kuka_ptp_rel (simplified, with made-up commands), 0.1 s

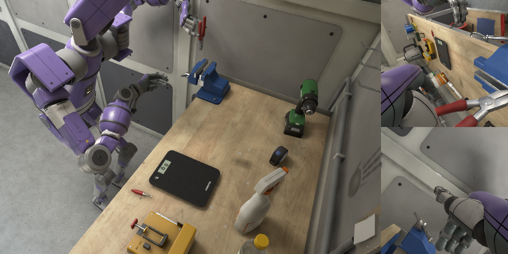R joints 76 18 -92 133 -13 -37 -35, 299 218 964, 76 65 -3, -65 76 -6, 0, tips 64 96 79, 21 44 118, 4 54 125, -12 54 121. L joints 114 125 -62 119 145 -58 -131, 362 421 1156, 92 8 -38, 2 97 24, 29, tips 16 -17 124, 15 -77 125, 7 -45 63, -10 -43 55. Torso joints 381. Camera 808 -608 1693, -28 63 -72, 89 46 6

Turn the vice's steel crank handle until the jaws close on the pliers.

L: PTP_REL {A1 0.19, A2 -2.18, A3 -1.59, A4 -0.11, A5 1.30, A6 2.12, A7 0.69}
L: GRIP(14.3)
